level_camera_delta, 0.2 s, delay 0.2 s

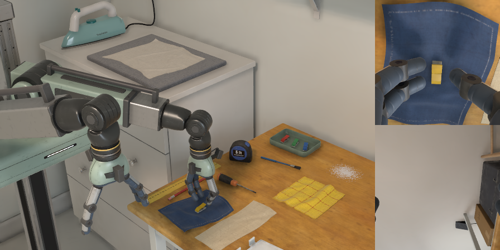R -201 781 1058, 0 100 0, 75 0 66, 126, tips 0 -75 146, 12 74 147, -12 74 147. L -11 1018 1431, 0 100 0, 66 0 -75, 25, tips 0 22 146, 12 -21 147, -12 -21 147. Camera 1056, -3 48 88, 100 6 0

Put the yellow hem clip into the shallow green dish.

R500500500 L498507499499499500481t500486495i500510497m500510497
